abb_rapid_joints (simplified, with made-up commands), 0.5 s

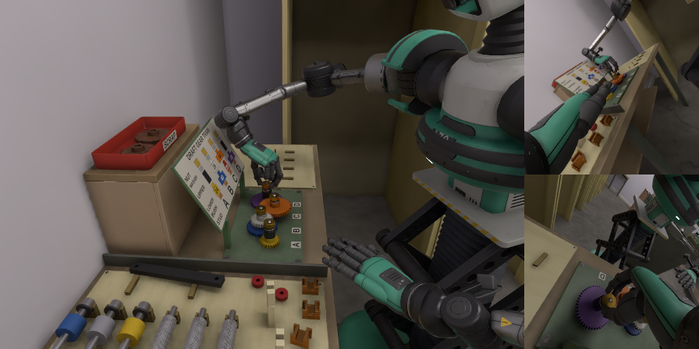R joints 79 59 -83 84 112 -102 -126, 422 -308 79, 0 1 -100, -88 47 0, 23, tips 15 28 125, 23 66 126, 6 66 126, -10 40 66, -21 39 60. L joints 88 82 -125 131 -6 12 57, 318 108 50, 15 -44 -88, -31 83 -47, 30, tips 55 -104 74, 27 -144 97, 4 -153 102, -17 -145 98, -40 -122 85. Torso joints 235. Base. Camera 578 510 547, -15 -87 -47, -98 19 -3
T_ROB_R: MoveAbsJ [79.2,59.4,-82.6,84.5,111.7,-102.5,-126.1], v10, fine, tool0;
T_ROB_R: g_MoveTo 23.0;
T_ROB_R: Set_thumb [15.2,27.7,124.9];
T_ROB_R: Set_index [23.5,65.7,125.5];
T_ROB_R: Set_middle [6.0,65.7,126.0];
T_ROB_R: Set_ring [-9.5,39.9,66.2];
T_ROB_R: Set_little [-21.2,39.1,59.6];
T_ROB_L: MoveAbsJ [88.3,82.1,-125.3,131.0,-5.8,11.7,57.2], v10, fine, tool0;
T_ROB_L: g_MoveTo 30.1;
T_ROB_L: Set_thumb [55.4,-103.6,74.4];
T_ROB_L: Set_index [26.9,-143.8,96.6];
T_ROB_L: Set_middle [4.4,-153.5,102.2];
T_ROB_L: Set_ring [-17.3,-144.6,97.8];
T_ROB_L: Set_little [-39.9,-122.5,85.4];
Set_torso [234.9];
Set_base [0.0,0.0,0.0];

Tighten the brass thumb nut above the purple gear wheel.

T_ROB_R: MoveAbsJ [81.6,57.6,-85.6,84.2,109.8,-104.8,-130.8], v30, fine, tool0;
T_ROB_R: g_MoveTo 3.5;
T_ROB_R: Set_thumb [16.3,48.8,118.3];
T_ROB_R: Set_index [22.6,55.7,122.5];
T_ROB_R: Set_middle [6.1,55.7,121.7];
T_ROB_R: Set_ring [-9.5,39.9,61.5];
T_ROB_R: Set_little [-20.2,39.6,55.4];
T_ROB_L: MoveAbsJ [88.3,82.2,-125.3,131.0,-5.8,11.8,57.1], v10, fine, tool0;
T_ROB_L: g_MoveTo 30.0;
T_ROB_L: Set_thumb [55.8,-103.8,73.6];
T_ROB_L: Set_index [27.5,-142.9,97.0];
T_ROB_L: Set_middle [4.3,-152.8,101.8];
T_ROB_L: Set_ring [-17.4,-144.7,97.7];
Set_base [0.1,0.0,0.0];
